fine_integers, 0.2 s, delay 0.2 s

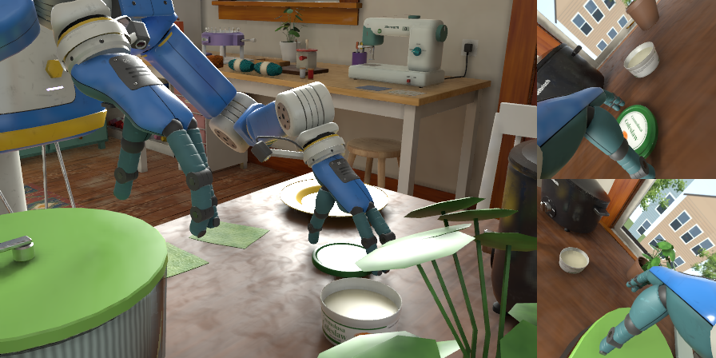R 568 -109 185, 0 0 -100, 100 0 0, 96, tips 15 -12 123, 21 106 124, 4 106 125. L 586 210 15, 2 0 -100, -98 21 -2, 96, tips 15 18 120, 21 -112 121, 4 -112 122. Camera 940 -418 368, -59 74 -32, 78 62 1
56768,-10873,18500,22213,22201,-32,9600,1500,-1198,12308,2123,10560,12426,403,10630,12534,58614,21043,1501,-19570,24331,-229,9600,1515,1821,11999,2113,-11168,12103,410,-11192,12182

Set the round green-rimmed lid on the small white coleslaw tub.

56786,-10879,18484,22216,22186,-19,9600,1500,-1198,12309,2123,10560,12426,403,10630,12534,58634,21045,994,-19573,24317,-236,9600,1519,1630,12096,2112,-10865,12255,411,-10995,12328
